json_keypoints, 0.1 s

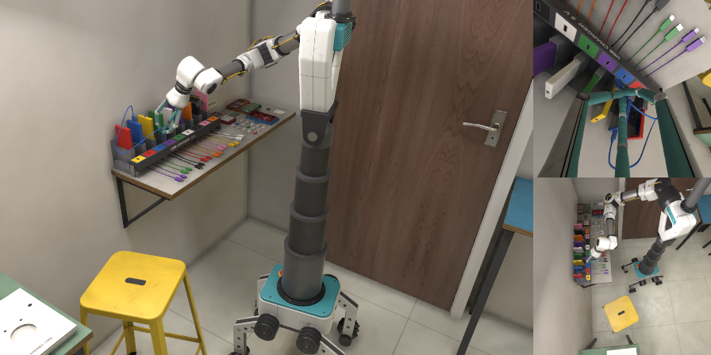R 611 -42 968, 47 -2 -88, 1 100 -2, 0, tips 0 -1 199, 5 4 201, -5 4 201. Base. Camera -278 1326 1737, 27 -81 -52, -94 -34 4
{"arm": {"points": [554.6, -39.1, 1074.1, 610.9, -52.0, 968.5, 611.1, -32.0, 968.0], "thumb": [0.0, -1.1, 199.0], "index": [5.2, 4.1, 201.0], "middle": [-4.6, 3.8, 201.4]}, "base": [0.0, 0.0, 0.000]}

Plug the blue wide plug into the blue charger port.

{"arm": {"points": [550.7, -30.7, 1075.4, 600.1, -70.5, 969.3, 619.4, -14.4, 973.9], "thumb": [0.0, 20.0, 189.4], "index": [-24.2, -14.5, 184.2], "middle": [25.9, -14.8, 184.5]}, "base": [0.0, 0.1, 0.000]}
